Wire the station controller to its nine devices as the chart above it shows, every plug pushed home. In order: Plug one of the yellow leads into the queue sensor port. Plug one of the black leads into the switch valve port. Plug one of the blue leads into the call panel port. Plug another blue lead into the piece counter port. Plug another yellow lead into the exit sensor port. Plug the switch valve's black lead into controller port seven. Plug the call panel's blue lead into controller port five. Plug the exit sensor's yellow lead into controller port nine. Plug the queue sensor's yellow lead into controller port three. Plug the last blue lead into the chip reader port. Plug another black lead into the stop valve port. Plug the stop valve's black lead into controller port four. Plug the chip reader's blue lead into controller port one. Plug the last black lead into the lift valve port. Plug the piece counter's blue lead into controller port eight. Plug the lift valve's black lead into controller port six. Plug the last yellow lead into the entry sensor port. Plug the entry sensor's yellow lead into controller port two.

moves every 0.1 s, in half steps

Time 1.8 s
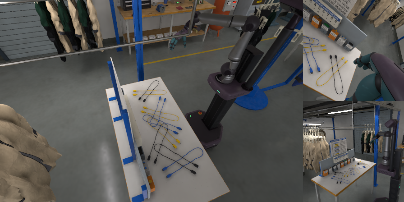C550 R557649523500600500406500466096t515488623i521606624m504606625r487607622l472604602e659592494

hold
Rm500498500
R501500502i498500500m500481499r500489501l500498501
Ri496500500m500456485r500458494l502476507
Ri495500500m502445462r502437467l506446496
Rm502460456r503450448l507439468
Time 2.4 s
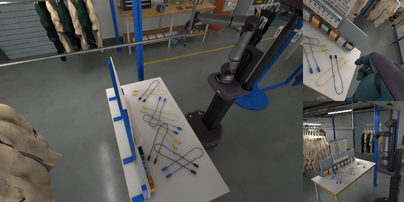C550 R557650523500600500406500466075t515488623i517605624m505552599r488550602l476562605e659592494

Ri498500500l505462455
R502498499l501489465
Rm500499494l500500486
Rt500501500i500499500m500500495r500501495l500501494
R499512492497512499500t500512501i500489501
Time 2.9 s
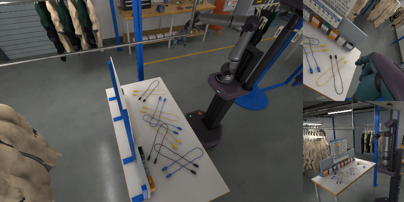C550 R557649523500600500406500466071t515488623i515605624m506543576r490540569l478538562e659592494

R493530479491528499500t500514501i500487501
R486560458484552497500t500515501i500485501
R479590440478572497500t500513500i500486500
R475608426477580500500t500513500i500487500
R475614422477580502500t500513500i500488500
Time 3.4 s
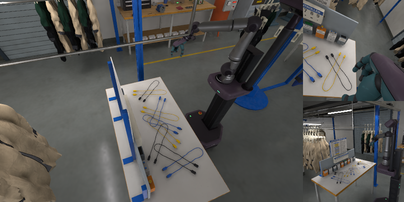C550 R553664513500599488400501506035t515512624i516580625m506544574r490540566l478539560e662592493

R476610424479576505500t500511500i500488500
R479596433481566507500t500509500i500488500
R482584441484556508500t500509500i500495500
R484576446486550509500t500508500i499495500
R484572448488546508500t500503500
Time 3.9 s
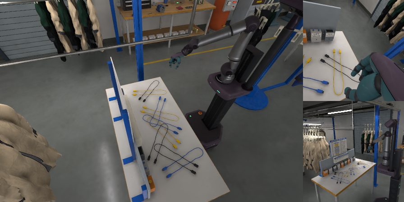C550 R549682500489597479411500546014t515526625i515568626m506543574r490540566l478539560e659592494

R483570451488544508500i500497500
R483568451488542508500t501511497i502488497m500500499r500500498l500501498
R484568453488542508500t500502499i500497499m501500500r500500499l501500500e440506480
R483570451489544510500t499500500i499502500m500500501e434510462
R482576447489548512500r500500501l500500501e423514442
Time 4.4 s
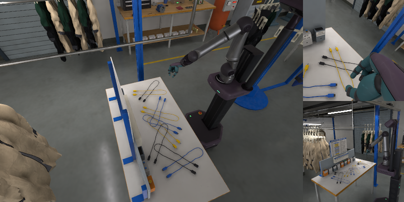C550 R545696491478595476428501570009t515529624i515564625m506543574r490540565l479539560e649593492

R480582441490554514500t500498501
R478592436491558516500
R473604427492566520500
R469614424493570522500
R469614424493570522500
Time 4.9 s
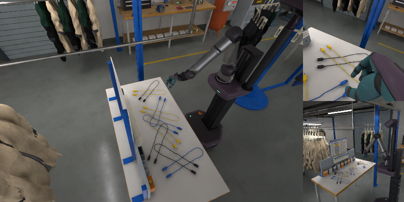C550 R540714479462591483458500591011t515528624i515565625m506543575r490540566l478539560e629600475

R473612429495568521500e420604341
R472612431495568521500e452632307
R470614430497570522500e476662290
R464612432500568523500e485680310
R463606437502564523500e488686348
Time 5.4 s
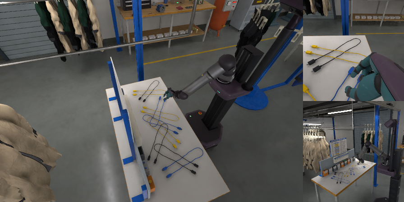C550 R531738465444583506510500600011t515528624i515565625m506543575r490540566l478539560e617626440

R465594453501552516500e485664395
R470578468502538512500e482634434
R480552484500522506500e484590465
R489530493
hold
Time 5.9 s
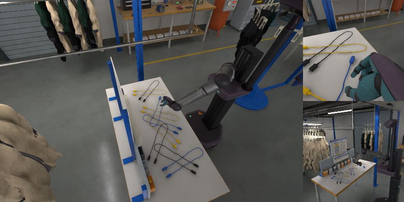C550 R526751459441579519530500595011t515528624i515565625m506543575r490540566l478539560e614651425

hold
hold
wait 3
R502498506
hold
hold
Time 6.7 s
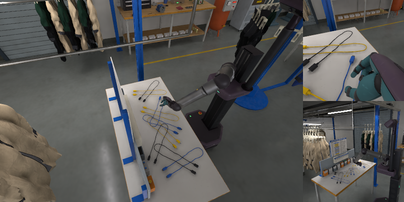C550 R526751460441579519530500595011t515528624i515565625m506543575r490540566l478539560e614651425

R501498504
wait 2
B502500500
B512502500
B527504500
B540506499
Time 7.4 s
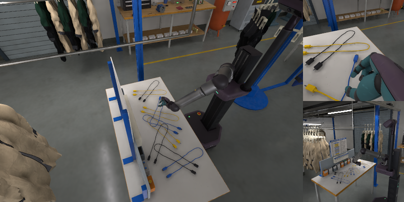C550 R520750457441579519530500595011t515528624i515565625m506543575r490540566l478539560e609651423

B548507499
B550507499
B546507500
B537505500
B523503500
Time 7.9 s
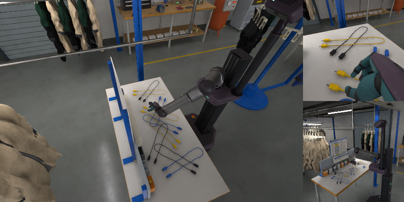C550 R498751445442579519531500595011t515528624i515565625m506543575r490540566l478539560e587651411

hold
hold
hold
hold
hold
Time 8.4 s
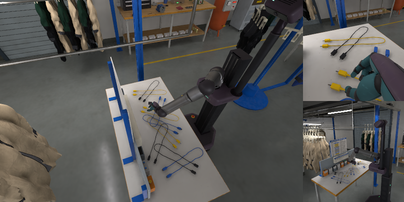C550 R498751445441579519531500595011t515528624i515565625m506543575r490540566l478539560e586651411

hold
hold
R491510505t500497500i500503500e494520496
R477522508i500504500e490542491
R465534510t500497500e484558491
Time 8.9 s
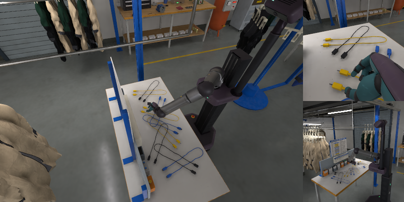C550 R496753446441579519531500595015t515526624i515568625m506543575r490540566l478539560e585653410

R460538512e482566491
R460540512e481568494
R463542511e484568495
R469542509e486566496
R477538508e492564494
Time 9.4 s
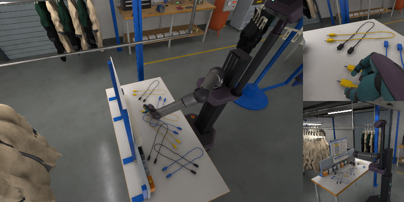C550 R488761447441579519531500595016t515525624i515569625m506543575r490540566l478539560e581666409

R485530505
R491522505
hold
hold
hold
hold
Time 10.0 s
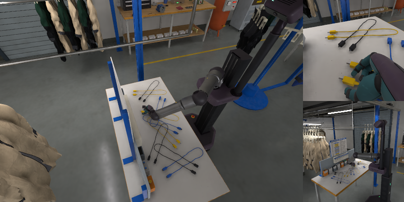C550 R487765448441579519531500595016t515525624i515569625m506543575r490540566l478539560e581673408

R501502502
R501506502
hold
hold
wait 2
R501502502
